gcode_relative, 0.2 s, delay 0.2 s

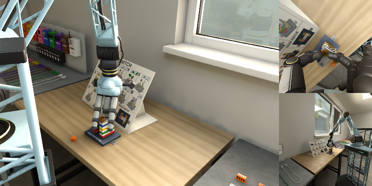R 244 -418 117, 0 -1 -100, -84 54 0, 13, tips 0 -21 158, 30 119 162, 0 15 160, -30 120 161. Camera -610 -166 636, 83 -37 -43, -39 -92 3

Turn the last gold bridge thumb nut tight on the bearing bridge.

G91 G1 X0.4 Y0.3 Z0.4 A0.0 B0.0 C-21.8 S0.0
M100 (index) 0.0 -4.0 2.8
M100 (middle) 0.0 -1.0 -0.5
M100 (ring) 0.0 -3.7 2.5
